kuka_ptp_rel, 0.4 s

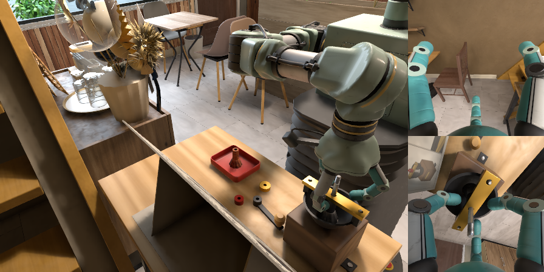R joints 102 -10 -84 76 -117 119 45, 418 155 143, -6 0 -100, -100 -4 6, 46, tips 0 -36 140, 24 15 132, -25 15 132. L joints -17 71 72 135 -141 83 -55, 399 508 381, 99 14 -7, 15 -89 43, 142, tips 0 82 147, 71 -41 147, -71 -41 147. Torso joints 244. Base. Camera 802 324 540, -43 -70 -57, -82 56 -7

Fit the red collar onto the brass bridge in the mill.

R: PTP_REL {A1 0.95, A2 -0.07, A3 0.26, A4 -0.15, A5 0.25, A6 0.53, A7 0.01}
R: GRIP(45.9)
R: SET_thumb({thumb_x 0.0, thumb_y 3.2, thumb_z -4.6})
